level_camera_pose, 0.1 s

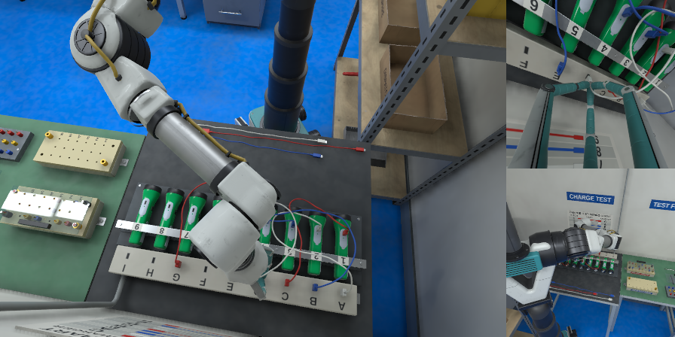R 15 698 51, 20 97 -12, 96 -22 -17, 0, tips 0 -9 199, 4 4 200, -5 2 199. Base. Camera 1594, 0 91 42, 100 0 0
R504675263520597488596478483000t500500500i500500500m500500500 B500500500

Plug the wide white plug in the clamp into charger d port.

R504676263520597488596478483000t500505499i491493496m509495496
